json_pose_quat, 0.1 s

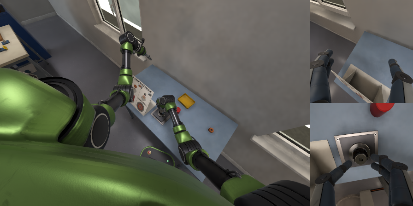R 491 123 973, -5 -10 -99, -41 -91 11, 44, tips 0 -31 146, 12 30 147, -12 30 146. L 770 416 1261, 57 21 -80, 5 -97 -22, 126, tips 0 75 145, 12 -74 147, -12 -74 147. Camera 96 27 1829, 45 18 -88, 38 -93 0
{"right": {"position": [0.491, 0.123, 0.973], "rotation": [0.053, 0.976, -0.210, -0.012], "gripper": 0.044, "thumb": [0.000, -0.031, 0.146], "index": [0.012, 0.030, 0.147], "middle": [-0.012, 0.030, 0.146]}, "left": {"position": [0.770, 0.416, 1.261], "rotation": [0.112, -0.948, 0.007, -0.298], "gripper": 0.126, "thumb": [0.000, 0.075, 0.145], "index": [0.012, -0.074, 0.147], "middle": [-0.012, -0.074, 0.147]}}

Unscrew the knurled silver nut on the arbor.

{"right": {"position": [0.490, 0.123, 0.959], "rotation": [0.050, 0.978, -0.201, -0.014], "gripper": 0.036, "thumb": [0.000, -0.028, 0.146], "index": [0.012, 0.027, 0.147], "middle": [-0.012, 0.028, 0.146]}}
